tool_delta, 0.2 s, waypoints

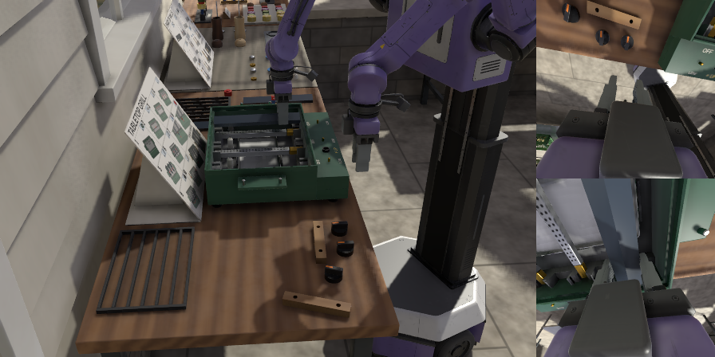R 29 695 1447, 0 100 0, -5 0 100, 48. L 197 617 1040, 0 100 0, -5 0 100, 32. Base. Camera 814, -1 53 84, 100 2 0

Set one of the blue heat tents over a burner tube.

R500500516500500499490 L500500500500500500500 B500500499
